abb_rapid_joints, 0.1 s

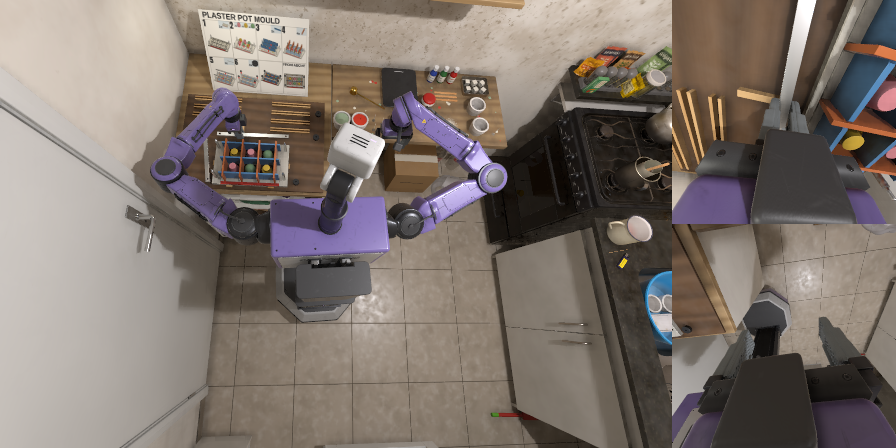R joints 124 69 81 125 68 126 -167, 381 -247 229, 0 0 -100, 0 -100 0, 94. L joints 89 58 84 89 -59 -98 -30, 548 325 37, 0 -4 -100, -100 1 0, 15. Torso joints 728. Base. Camera -181 78 1193, 26 -11 -96, -7 -99 10
T_ROB_R: MoveAbsJ [123.7,69.1,80.7,125.3,67.9,126.3,-167.0], vmax, fine, tool0;
T_ROB_R: g_MoveTo 94.0;
T_ROB_L: MoveAbsJ [89.1,58.2,83.6,89.0,-58.6,-98.0,-30.2], vmax, fine, tool0;
T_ROB_L: g_MoveTo 15.3;
Set_torso [727.7];
Set_base [0.0,0.0,0.0];

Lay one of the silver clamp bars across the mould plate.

T_ROB_L: MoveAbsJ [90.0,58.5,83.8,89.3,-57.7,-99.1,-29.7], vmax, fine, tool0;
T_ROB_L: g_MoveTo 0.0;
